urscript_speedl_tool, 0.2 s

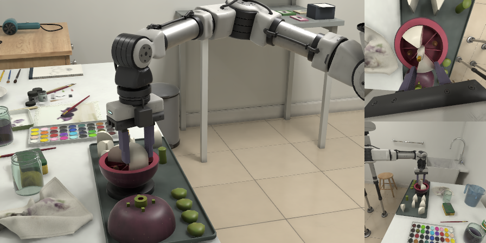R -100 459 973, 0 100 0, 84 0 55, 45. Camera 568, 0 37 93, 100 1 0

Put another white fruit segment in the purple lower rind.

speedl(in_tool([0.000, 0.000, 0.031, 0.00, 0.00, 0.00]), a=5)
rq_move(161)
